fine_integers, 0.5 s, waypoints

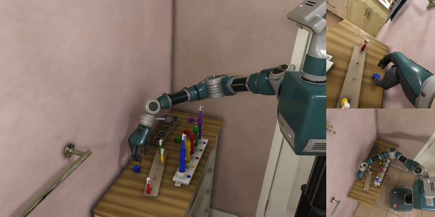R 602 -192 953, -1 2 -100, 49 87 1, 38, tips 15 20 124, 23 74 125, 6 74 125, -10 40 66, -22 39 59. Base. Camera 489 792 1703, 2 -89 -46, -100 -3 1
60232,-19152,95252,-7864,-30251,-243,3849,1507,2007,12406,2333,7360,12535,603,7354,12526,-1022,4042,6575,-2175,3882,5922,0,0,0

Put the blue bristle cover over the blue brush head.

62937,-19617,90880,-9592,-29893,21,3861,1501,2114,12406,2332,7263,12534,602,7257,12525,-1023,4048,6630,-2149,3914,5936,-4,-11,1
